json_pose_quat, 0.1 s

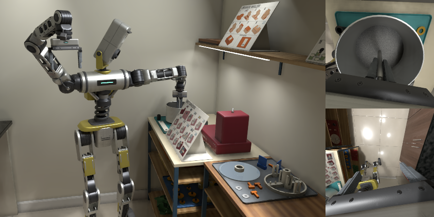R 402 -280 565, 0 0 -100, 0 -100 0, 110. L -129 664 140, 0 0 -100, 47 88 0, 15. Base. Camera 1760 -534 749, -84 47 -27, 48 88 2
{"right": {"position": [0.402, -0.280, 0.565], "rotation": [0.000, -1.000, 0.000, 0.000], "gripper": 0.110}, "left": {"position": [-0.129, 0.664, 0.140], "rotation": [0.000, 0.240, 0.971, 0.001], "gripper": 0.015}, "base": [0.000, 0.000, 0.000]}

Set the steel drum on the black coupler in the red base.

{"left": {"position": [-0.129, 0.664, 0.143], "gripper": 0.000}}
